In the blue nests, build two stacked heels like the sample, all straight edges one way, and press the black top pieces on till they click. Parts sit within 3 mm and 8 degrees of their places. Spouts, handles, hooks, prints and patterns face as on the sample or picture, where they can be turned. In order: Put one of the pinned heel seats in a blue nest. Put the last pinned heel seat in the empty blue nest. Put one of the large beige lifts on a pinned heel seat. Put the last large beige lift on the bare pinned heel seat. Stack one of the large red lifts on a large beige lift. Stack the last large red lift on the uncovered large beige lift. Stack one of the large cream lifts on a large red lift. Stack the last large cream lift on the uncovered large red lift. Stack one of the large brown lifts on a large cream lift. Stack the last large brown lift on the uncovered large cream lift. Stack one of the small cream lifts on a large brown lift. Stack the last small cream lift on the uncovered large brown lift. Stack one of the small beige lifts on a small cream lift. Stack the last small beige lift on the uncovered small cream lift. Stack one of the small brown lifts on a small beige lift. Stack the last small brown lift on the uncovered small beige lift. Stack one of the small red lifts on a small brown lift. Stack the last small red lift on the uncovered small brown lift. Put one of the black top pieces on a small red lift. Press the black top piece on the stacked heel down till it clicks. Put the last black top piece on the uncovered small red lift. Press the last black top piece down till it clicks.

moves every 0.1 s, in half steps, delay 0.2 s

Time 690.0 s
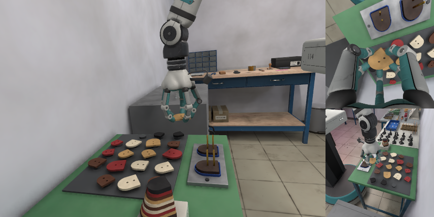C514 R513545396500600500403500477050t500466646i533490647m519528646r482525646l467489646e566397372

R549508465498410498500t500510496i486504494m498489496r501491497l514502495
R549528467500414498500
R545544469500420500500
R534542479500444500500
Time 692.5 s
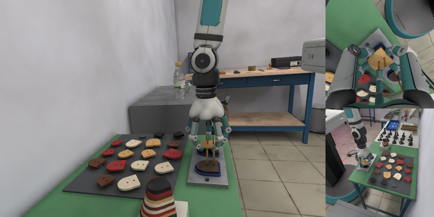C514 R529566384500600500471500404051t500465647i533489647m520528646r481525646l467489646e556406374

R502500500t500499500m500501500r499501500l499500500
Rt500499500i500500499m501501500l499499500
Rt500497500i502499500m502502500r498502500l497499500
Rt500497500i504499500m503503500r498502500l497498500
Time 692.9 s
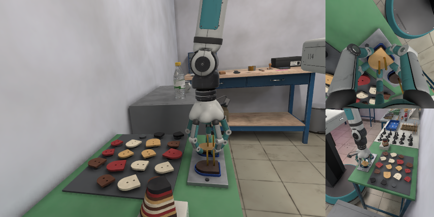C514 R529567384500600500471500404054t500463647i535489647m521529646r480526646l465489647e555407374

Rm502502500r497503500l498499500
R502496502i502499500r498504501
R502478502
R502452500
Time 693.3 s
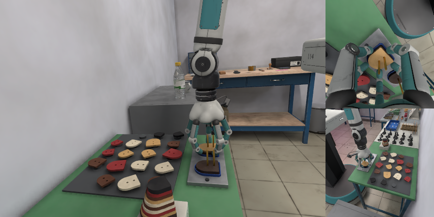C514 R529567384500600500471500404060t500461647i538488647m523531646r478529646l463488647e555406374

R502422500m500501500
R500408500500502500500t500499500i501500500m501502500r499502500l499500500
R492430504500516500500t500498500l498500500
R482464510498536500500r499502500
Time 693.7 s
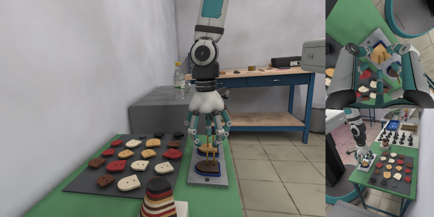C514 R529553384500600501471500404063t500460647i538487647m523532646r477532647l462488647e566396369

R468486517498560500500
R458496521500578500500
R455500523500588500500
R453500525500590500500
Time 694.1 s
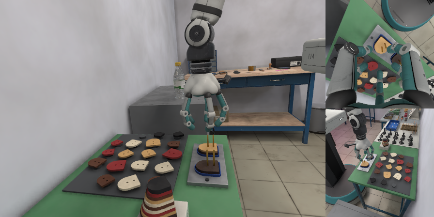C514 R524548386500600500442500419066t500459647i539487647m524533646r476533647l461487647e568395369

R455498525500592500500
R455498523500592500500
R453498523500590502500
R453498525500590500500
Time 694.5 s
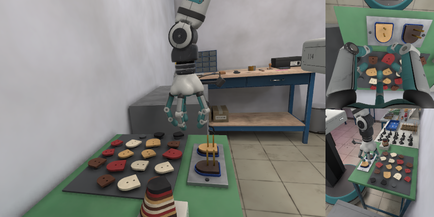C514 R513548392500600500404500473066t500459647i539487647m524533646r476533647l461487647e563399372

R453498525500592500500
R455500523500592502500
R455500523500590502500
R453500525500590500500
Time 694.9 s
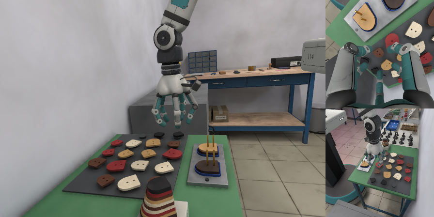C514 R503548397501600500408501539066t500459647i539487647m524533646r476533647l461487647e558404374

R455514525500592500500
R455532523500592500500
R454552521500588502500
R458562521502580502500
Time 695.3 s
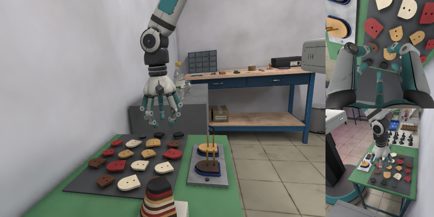C514 R493550402501600500452501588066t500459647i539487647m524533646r476533647l461487647e552411377

R472548515502556500500
R486528508500532502500
R496510504500514502500
R500502502
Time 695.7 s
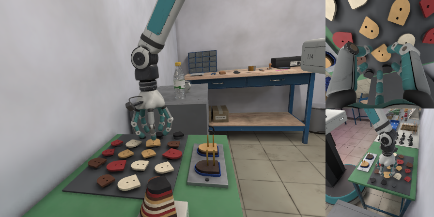C514 R485562406501600500502500600066t500459647i539487647m524533646r476533647l461487647e545421380

hold
hold
hold
R502514500
R502530500
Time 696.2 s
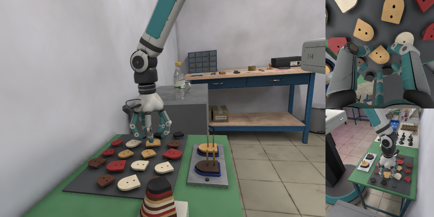C514 R484562406500600500504500600066t500459647i539487647m524533646r476533647l461487647e545421380

R502534498
R502526500t500502500i498501500m499499500r501498500l502500500
R502514500t500506500i495502500m497496500r503495500l505501500
Rm495493500r505493500l508502500
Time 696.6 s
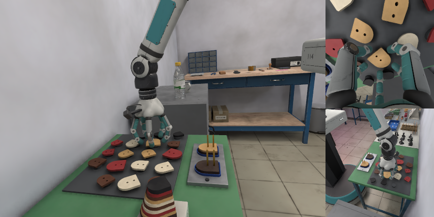C514 R485568406500600500504500600066t500459647i539487647m524533646r476533647l461487647e542426381

R500500500t500506500i495501500m497496500r503496500l505502500
Rt500506500i495501500m497496500r503496500l505502500
Rt500501500i497501500m500499500r501499500l501500500
Rt500504498i495502498m496495498r504495498l506502498
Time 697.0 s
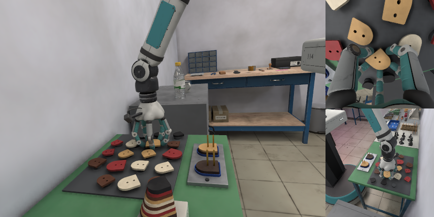C514 R484570406500600500504500600053t500466647i533489647m520529647r480528647l467489647e542426382

Rt500507497i491503496m493490496r507490496l511503496
Rt500510496i488504494m491488494r509488494l514504494
R502494500i488503495m492489495l513504495
R502478500r508490495
R504456500i489503496
R510426492500494500500
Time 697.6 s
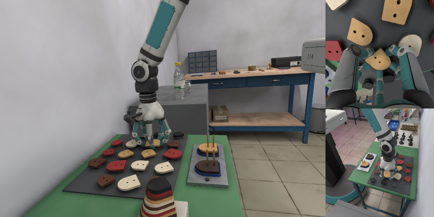C514 R484568406500600500504500600050t500466647i532490646m519527646r481526646l468490646e543425381

R522406479500482500500
R543420451500460500500
R566452426500438500500
R582478410500424500500
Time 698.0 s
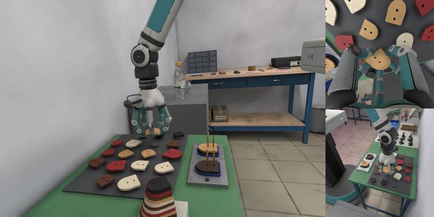C514 R487553403500600500494500600050t500466647i532490646m519527646r481526646l469490646e551411376

R588492404500418498500
R590498402500416498500
R588500404498418498500
R586500408498422500500l512502495
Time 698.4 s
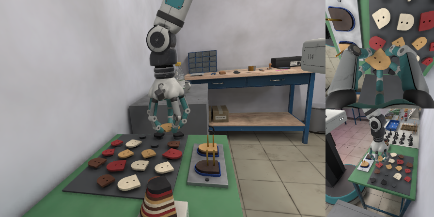C514 R507549380500600501435499576050t500466647i532490646m519527646r481526646l469490646e560400366

R578500416498428500500
R555508441500450498500
R529518469500472498500
R512524490
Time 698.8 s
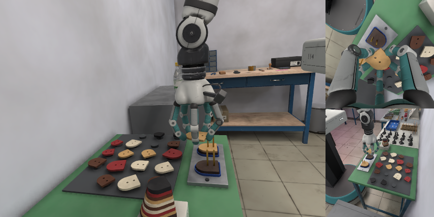C514 R521550364500600501408499538050t500466647i532490646m519527646r481526646l469490646e565395357

R506522498498498500500
R502512502498500500500
R502502502
hold
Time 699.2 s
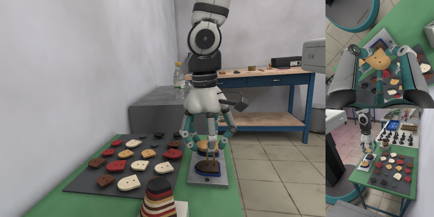C514 R524554361500600500405500531050t500466647i532490646m519527646r481526646l469490646e562397357

hold
R500504502500498500500
R500508502500496500500
R500510502500496500500
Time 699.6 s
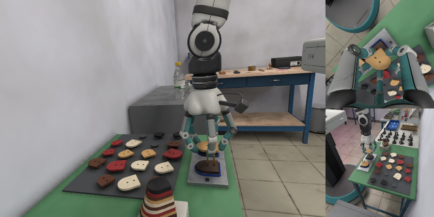C514 R524555361500600500405500530050t500466647i532490646m519527646r481526646l469490646e561398357

R502508502
R502508502
R502512502
R502516502
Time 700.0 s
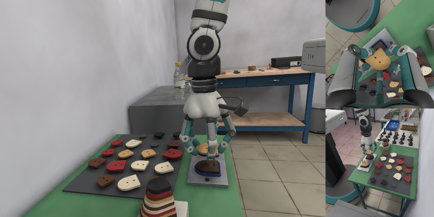C514 R523557361501600500404500528050t500466647i532490646m519527646r481526646l469490646e559399357

R502520502
R502524500i489502496l512502496
R502524500
R502522500
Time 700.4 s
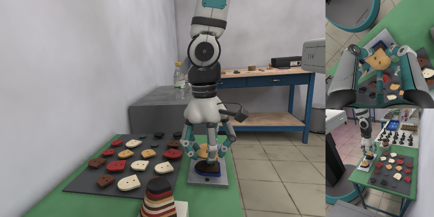C514 R524561361501600500404501529050t500466647i532490646m519527646r481526646l469490646e555403358

R502520502t500507497i492502497m494492497r506492497l509502497
R502516502t500503499i497501499m498497499r502497499l503501499
R500510502t500499500i501500500m500501500r500501500l499500500
hold
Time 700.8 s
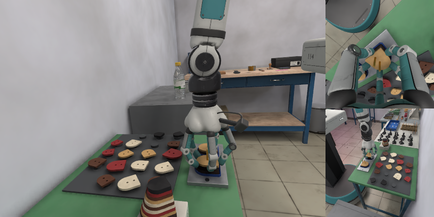C514 R524566361501600500404501529051t500466646i532490646m520527646r481526646l468490646e552406358

Rt500499500m500501500r500501500
Ri501500500m501501500r500501500l499500500
Rt500497500i503499500m502502500r498502500l497499500
Rt500496500i504499500m502503500r498503500l496498500
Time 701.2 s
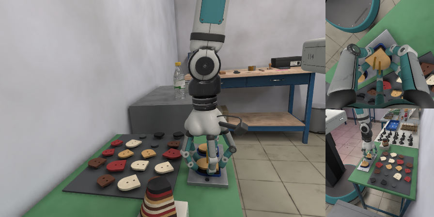C514 R523567361500600500404500529055t500464647i534489646m521529646r480528647l466489646e551407358

Rt500497500i502499500r497503500l497499500
R502496500i501499500
R502482500i501499500
R502460502m501500500
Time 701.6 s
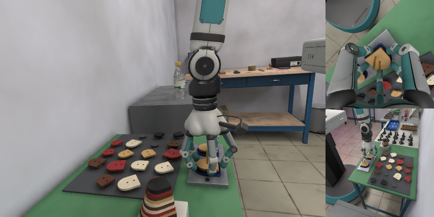C514 R523567361501600500404500529062t500460647i537488646m523532647r477531647l463488647e551406358

R502430502r500501500
R502410502500496500500t500501500i499500500m500499500r501500500l501500500
R498420506500482500500
R492444510500466500500
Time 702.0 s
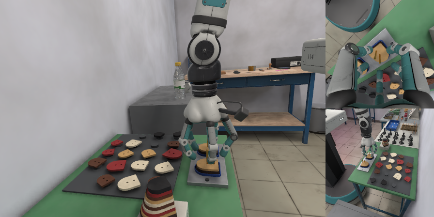C514 R523554361500600500404500527063t500460647i537488646m523532647r477532647l463488647e562397357

R484472516500444500500t500501500
R479490523500426500500
R479498525500418500500
R477498525500418500500
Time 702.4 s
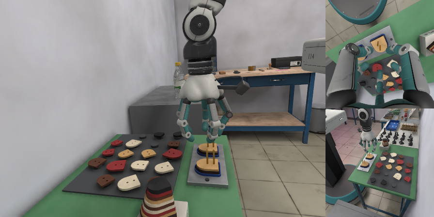C514 R520546364500600500401500489061t500462647i536488646m523531646r478531647l464488646e568394358

R479500523500416500500
R479500523500416500500
R479498525500416500500
R479498525500416500500
